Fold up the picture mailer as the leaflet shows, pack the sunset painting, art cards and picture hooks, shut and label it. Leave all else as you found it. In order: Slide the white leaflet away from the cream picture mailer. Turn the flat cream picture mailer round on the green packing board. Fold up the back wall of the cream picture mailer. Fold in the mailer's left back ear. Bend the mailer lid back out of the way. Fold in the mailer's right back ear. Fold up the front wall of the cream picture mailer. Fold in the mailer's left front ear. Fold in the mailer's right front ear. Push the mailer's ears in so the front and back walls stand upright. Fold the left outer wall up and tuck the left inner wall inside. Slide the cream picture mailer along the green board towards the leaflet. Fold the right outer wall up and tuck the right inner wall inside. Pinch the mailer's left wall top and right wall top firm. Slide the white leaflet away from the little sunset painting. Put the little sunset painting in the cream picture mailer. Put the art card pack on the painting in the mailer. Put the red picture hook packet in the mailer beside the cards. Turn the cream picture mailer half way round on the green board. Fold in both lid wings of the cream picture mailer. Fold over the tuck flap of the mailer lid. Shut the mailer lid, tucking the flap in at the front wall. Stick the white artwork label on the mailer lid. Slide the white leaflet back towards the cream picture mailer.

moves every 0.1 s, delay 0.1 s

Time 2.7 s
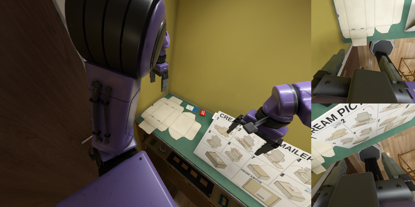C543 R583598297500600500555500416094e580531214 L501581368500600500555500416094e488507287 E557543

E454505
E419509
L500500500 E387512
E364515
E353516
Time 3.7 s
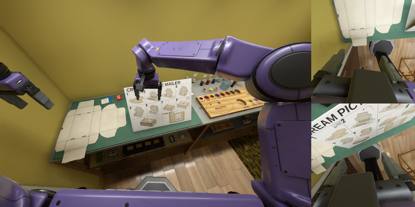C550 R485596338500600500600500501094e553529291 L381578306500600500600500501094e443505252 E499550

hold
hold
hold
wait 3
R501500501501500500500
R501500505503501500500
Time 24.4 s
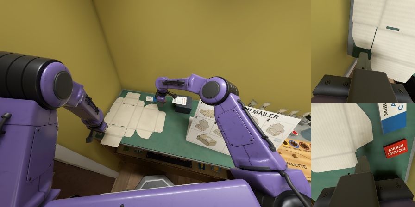C550 R509658371500600499521500598000e549562310 L409660319476597505595524479000e443531286 E495550

R500512500 L500508500
R500512500 L500510500
R501512500 L500511500
L500508500
hold
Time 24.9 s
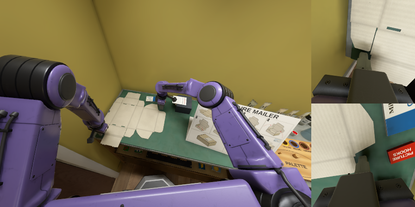C550 R509664371500600500521500598000e549567311 L409663319476597505595524479000e443534288 E495550

hold
hold
R500502500 L500502499
R500503500 L500503499
R500503500
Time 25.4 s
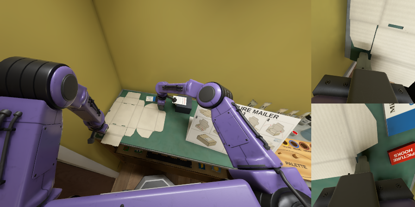C550 R510665372500600500521500598000e549567311 L409664320476597505595524479000e443534289 E495550

hold
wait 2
Re505505501
Re510509502
R500502501 L500502501
R500501503 L501501503
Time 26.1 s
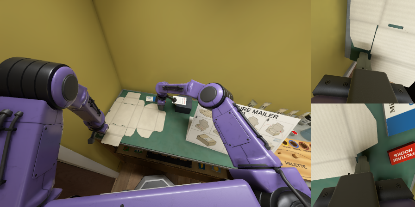C550 R509665372500600500521500598000e550569311 L409664320476597505595524479000e443535289 E495550

R499500503 L503500505
R497499500 L506500506
R497499495 L506500503
R500499487 L505499496
R503500481 L503499489
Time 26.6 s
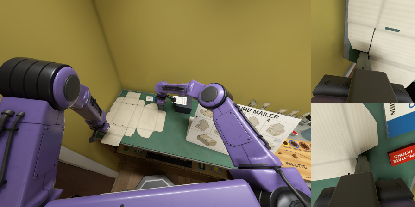C550 R509665371500600500521500598000e551569311 L411664321476597505595524479000e444535288 E495550

R504500477 L501499484
R503500474 L500500482
R503500473 L499500482
R502500471 L497500482
R501500469499499500500 L496500481
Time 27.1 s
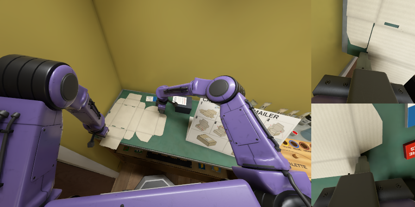C550 R510665361500600501521499598000e555561310 L411664314476597505595524479000e444533287 E495550

R501500467 L495500482
R502500466 L496500483
R504500465500499500500 L496500486
R506499464 L497500488
R507499463 L498500491500500499500
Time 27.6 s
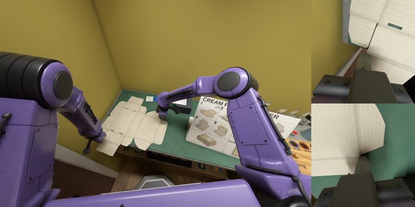C550 R511665347500600500520499598000e557552308 L409664307476597505595524479000e443531286 E495550

R509499463499498500500 L500500493
R510500462 L501500497
R511500462499498500500 L502500501
R511500461500498501500 L503500506
R511500461500498501500 L503500509500500499500
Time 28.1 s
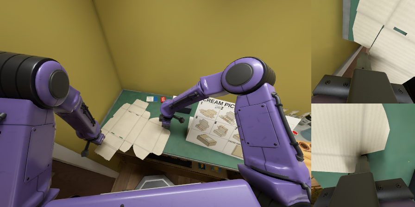C550 R516665330501600500518500598000e558543304 L409664305477597505595524479000e441531286 E495550

R510500460499498501500 L503500513
R509500460499497500500 L503500516
R507499460 L503500519499500499500
R505499460500497500500e480484487 L504500522
R501499459500497500500e475485486 L504500524500499499500
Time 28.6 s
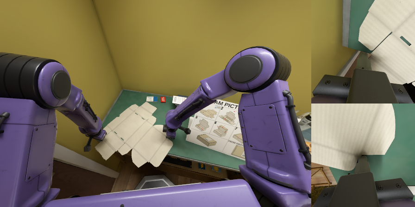C550 R520664313500600500514500599000e554534299 L410664311478597505595523479000e441531287 E495550

R499500459e471488485 L504500526
R496500459499497497500e467490484 L505500529500500499500
R493500461498497494500 L506500532
R490500462497497491500 L508501534500500498500
R487500465497497490500 L508501534
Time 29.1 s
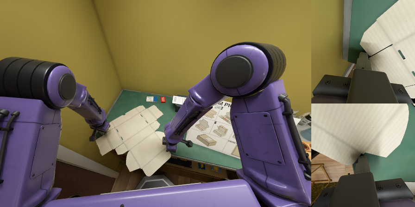C550 R519664296504600499510500599000e540529292 L412664323479598504595521479000e441534289 E495550

R484501467497497490500e481508499 L509501535
R481504470497497491500e488516508 L509500535
R479505473498497493500e494519513 L510500535
R478504477e494517510 L511500533500500499500
R478502480499498499500e496514508 L512500531
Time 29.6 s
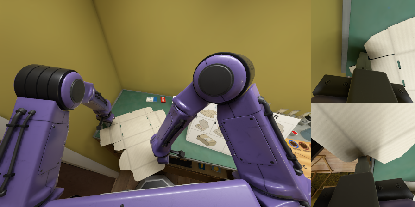C550 R511666282518598496506503600000e532533292 L416664338480598504596520479000e442540292 E495550

R478500482499498501500e498512508 L512500528
R478500484499498502500e500513509 L512500526500500499500
R479500488500498502500e501514510 L512500524
R480500490500498502500e501514509 L512501523
R482500492500498503500e500512507 L511500521
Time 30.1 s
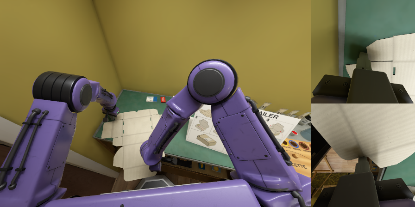C550 R502666275517598496503503600000e531539296 L421664350481598503596519479000e443546295 E495550

R485500494e500508504 L509500515
R491500497500499502500e500505502 L505501510
hold
hold
hold
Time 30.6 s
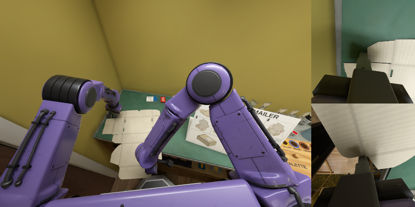C550 R497665273515599497501503600000e531542298 L423664355481598503596519479000e444549296 E495550

R495501498500500501500e499503502 L502500504
R490501496500499502500e499506503 L505500509500500499500
R484501495501499503500e500511506 L509500514
R482500495501498504500e502514508 L511500517
R481500496501498504500e502515508 L514500519
R481500496501498505500e501513506 L517500521
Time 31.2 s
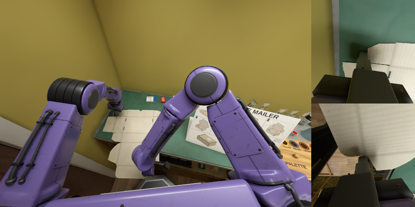C550 R492666271511599498499502600000e531545299 L426664360482598503596518479000e444552297 E495550

R482501497501499504500e500512505 L517501518
R482501497500499504500e500512505 L515500516500501499500
R484500499500499503500e500512505 L513500512
R488500499500498502500e500511504 L510499510
R497495500502494503500e506501503 L507494507501502499500
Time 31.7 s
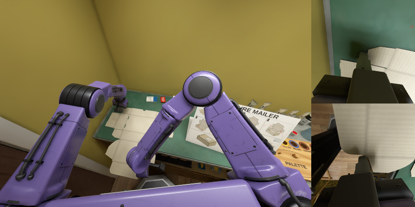C550 R484666270506600498497502600000e531551302 L433664367483598503596517479000e446558299 E495550

R506490499503490504500 L506488504501506498500
R511486500504488505500 L510484498501515496500
R511487500503489504500 L516484493501524493510
R506492501502493503500 L523488488501532491509
L527492486501536489506
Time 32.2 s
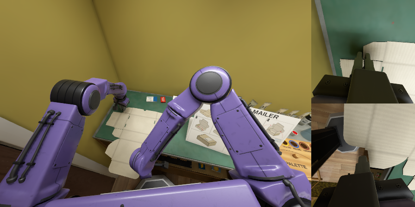C550 R487662270500600503483497599000e535548302 L437659367490599507591512460010e444553298 E495550

L529495485501539488500
R500500500 L527496485502540488507
L525497484502540488500
L522498484502540488507
L520500483501540488500
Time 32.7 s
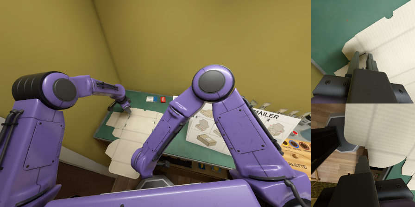C550 R487661270499600503482497598000e536547302 L449657360512599509555501416028e433545295 E495550

L519501483501540488506
L518501483501539488500
L517501484502538488506
L515504486502533490500
L512508489501527492503
